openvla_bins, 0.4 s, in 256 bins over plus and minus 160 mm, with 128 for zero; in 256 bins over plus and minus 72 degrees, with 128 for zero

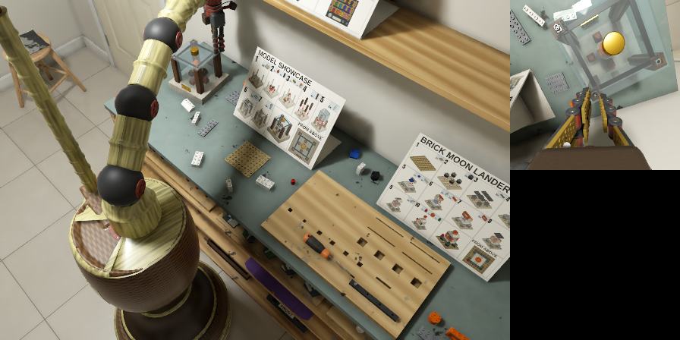R -155 -510 1741, 1 59 81, -48 -71 52, 15. Base. Camera 1298, -1 -59 -81

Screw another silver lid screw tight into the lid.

125 128 130 128 101 91 0 128 128 128
